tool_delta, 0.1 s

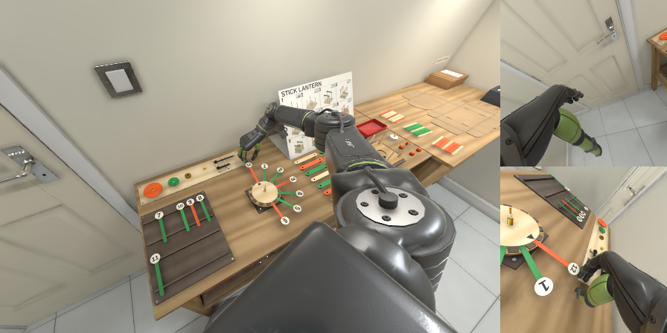R -2 580 567, -5 100 -3, -90 -6 -43, 18, tips 15 30 124, 24 63 125, 6 63 125, -10 40 66, -22 39 59. L -570 264 -174, 0 100 0, 66 0 -75, 96, tips 15 12 123, 21 -106 124, 4 -106 125, -13 -107 122, -28 -104 102. Base. Head -41 48. Camera 608, 0 74 67, 100 0 0

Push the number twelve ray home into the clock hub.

R503500500500500500501t500500500i500500500m500500500r500500500l500500499 L500500500 B500500500
